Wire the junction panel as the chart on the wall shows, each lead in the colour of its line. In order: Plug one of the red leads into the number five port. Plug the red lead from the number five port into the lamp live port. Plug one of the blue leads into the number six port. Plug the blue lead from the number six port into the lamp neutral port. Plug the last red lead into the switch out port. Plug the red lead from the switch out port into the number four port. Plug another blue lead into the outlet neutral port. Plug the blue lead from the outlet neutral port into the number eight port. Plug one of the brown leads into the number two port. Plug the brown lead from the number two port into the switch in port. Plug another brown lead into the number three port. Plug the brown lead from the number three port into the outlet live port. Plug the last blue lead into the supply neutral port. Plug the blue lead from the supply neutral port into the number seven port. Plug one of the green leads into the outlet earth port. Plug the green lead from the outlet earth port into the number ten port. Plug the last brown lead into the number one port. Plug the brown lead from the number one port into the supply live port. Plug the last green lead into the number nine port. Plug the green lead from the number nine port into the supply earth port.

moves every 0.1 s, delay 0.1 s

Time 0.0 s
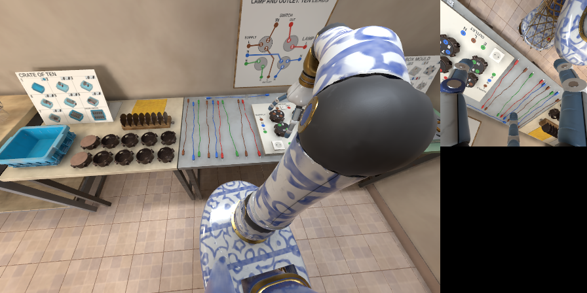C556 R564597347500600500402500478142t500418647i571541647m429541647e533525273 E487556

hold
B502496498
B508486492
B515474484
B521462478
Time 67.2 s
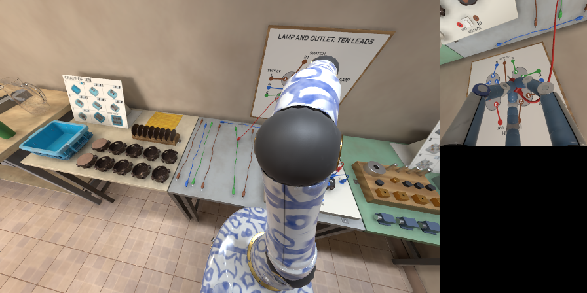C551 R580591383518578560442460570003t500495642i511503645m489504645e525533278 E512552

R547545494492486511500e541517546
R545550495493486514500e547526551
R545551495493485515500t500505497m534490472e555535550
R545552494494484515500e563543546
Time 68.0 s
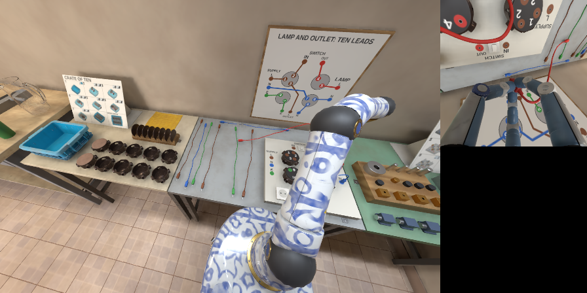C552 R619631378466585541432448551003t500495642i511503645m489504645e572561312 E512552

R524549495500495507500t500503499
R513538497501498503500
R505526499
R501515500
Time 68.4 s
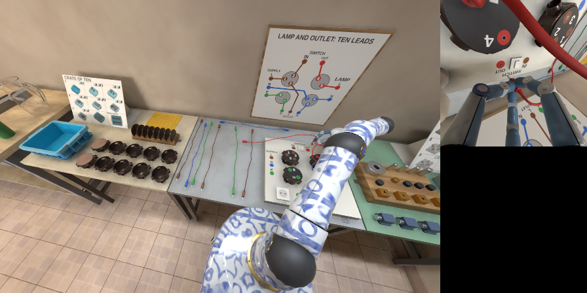C552 R630651376451580535434440545003t500495643i511503645m489504645e591583313 E512552

R500506500m535491472
R500502500t500502499
hold
hold
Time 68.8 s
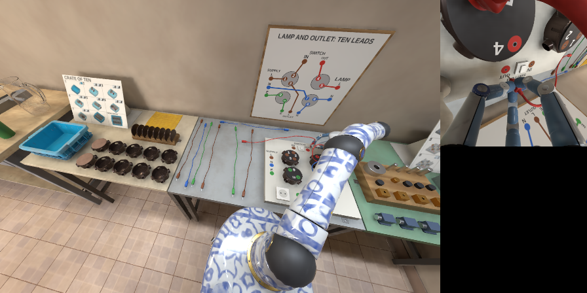C552 R630655376451579536434439544003t500495643i511503645m489504645e592585314 E512552

Rt500502500
Rm535492472
Rt500501500i464492471
hold
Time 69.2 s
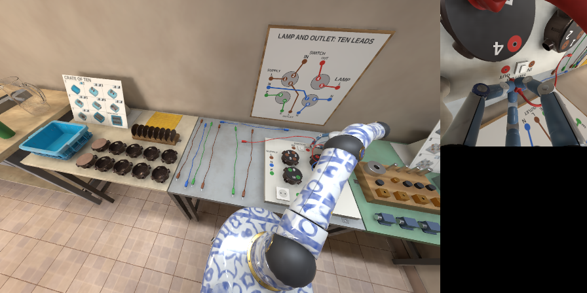C552 R630655376451579536434439545003t500494643i511503645m489504645e592585314 E512552

hold
hold
R499504499499498502500
R498508499499497504500m535492471
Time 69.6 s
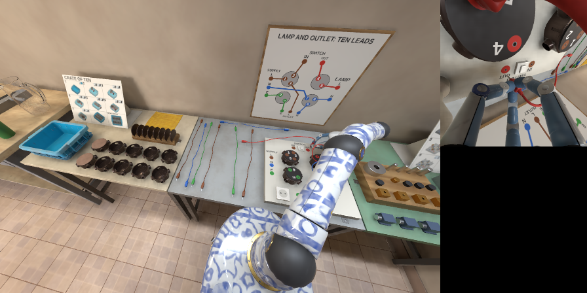C552 R630655376451579536434439545003t500494643i511503645m489504645e592585314 E512552

R499508500
R499506500500500502500
R499505500500500501500
R500507500
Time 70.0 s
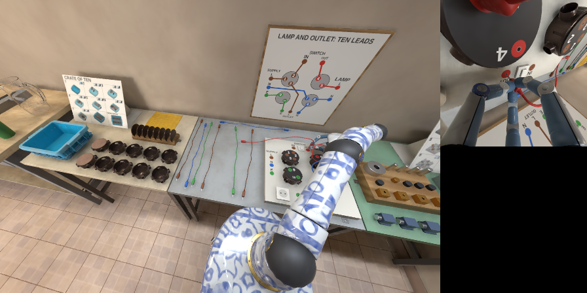C552 R630658376447578534436437544003t500494643i511503645m489504645e595590313 E512552

R500508500
R499509500
R499511500
R499511501
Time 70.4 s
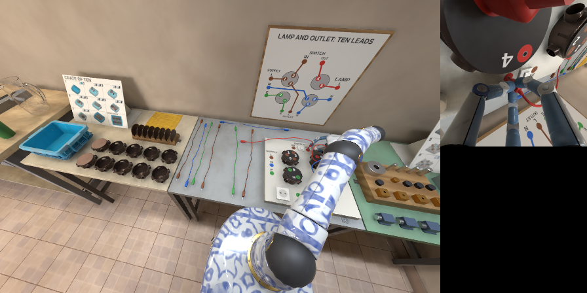C551 R630661376447578534436437543003t500495642i511504645m489504645e595592314 E512552

R498511501
R498511501
hold
Rt500514490i471485478m528485478
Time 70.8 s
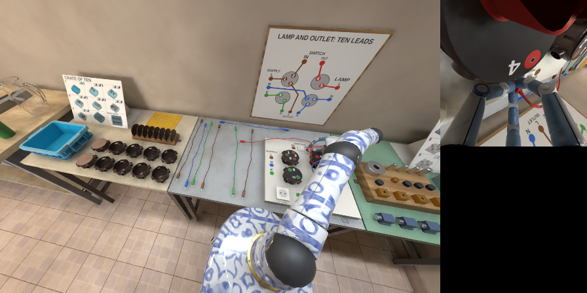C551 R630663376447577535436437543003t500495642i511505645m489505644e596593314 E512552

hold
hold
Rm529485478
Rt500510494i477489484m523489485
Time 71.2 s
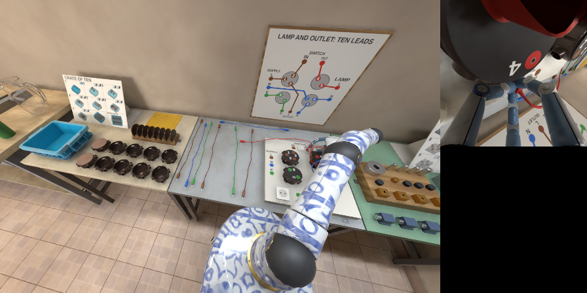C551 R630663376447577535436437543003t500496641i511504645m489505644e596593314 E512552

R498505502t500503498i492496496m508496496
R498503502t500499500i500501500m500501500
R498502501t500498500i501501500m499501500
R498501501t500497501i501501500m499501500
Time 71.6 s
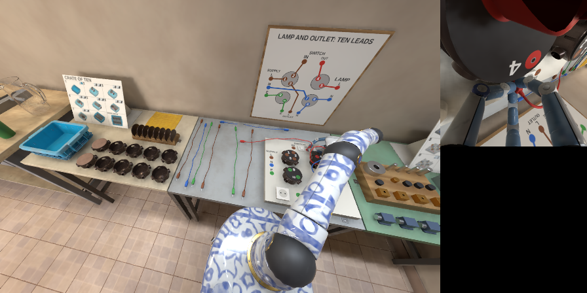C551 R630663376447577534436437543004t500496641i512504645m488505645e596593314 E512552

R498499501t500497501i501501500m499501500
R498498501t500496501i502502500m498502500
R500497500t500496501
R503494498
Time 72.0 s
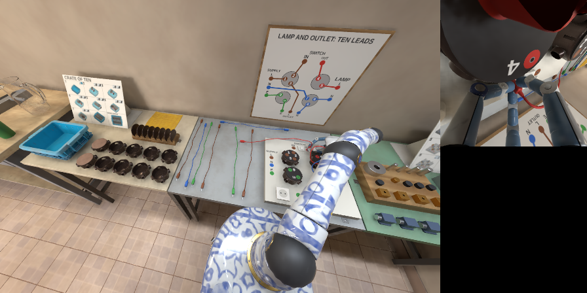C551 R629663376447577534436437543009t500493641i514505645m486506645e595592314 E512552

R508487495m501500500
R512478492t500495502i501501500m500501500
R511466492t500493503i501502501m499502501
R508456494499501500500t500493503i501503501
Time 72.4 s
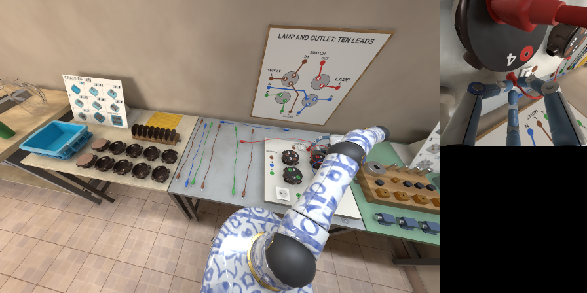C552 R632657374447578534436437543013t500489642i515507645m485507645e597591311 E512552

R500448497497504502500t500495502i501502501m498502501e498482495
R492448499493508505500t500496502
R476465505485517509500m499501501
R463486510478526513500
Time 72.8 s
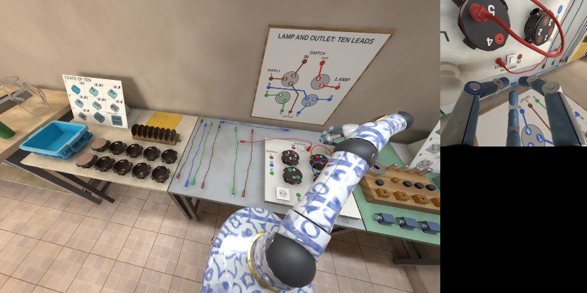C551 R633636372447578533440438551021t500482645i516509646m484509646e597583309 E512552

R456502513475531514500i501501500
R455510513474531514500
R456513513473531514500e468494517
R456513514473531514500e469497515
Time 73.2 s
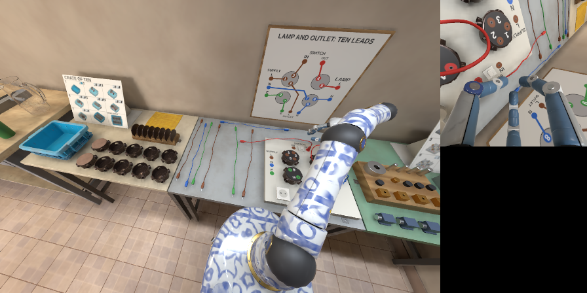C551 R615635377444578529482455587023t500481646i517510646m483510647e583574315 E512552

R456514514473531512500e470498514
R456514513473531512500e471499512
R456514513472531511500e473502512
R457514514472530511500e474504510
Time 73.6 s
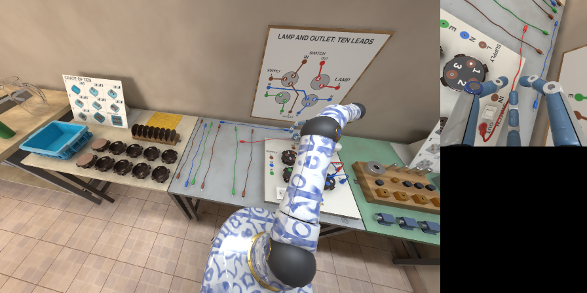C551 R596641383441577523531495595024t500481646i517510646m483510647e570573321 E512552

R456514514472531510500e475504510
R456514514471531510500e475506509
R456514513471531509500e477507509
R456514514471531509500e477509508
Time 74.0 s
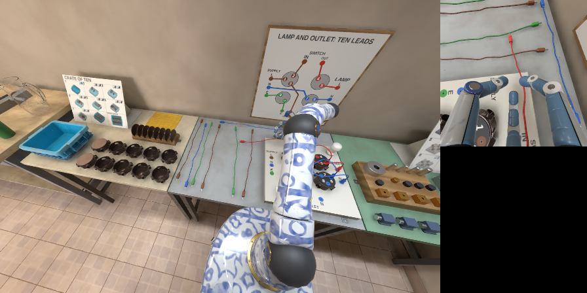C551 R577648389438576517566539565024t500481646i517510646m483510647e559575325 E512552

R456514514471531508500e477510508
R457515514472529507500e479512508
R461518512478523505500
R466520510485515504500
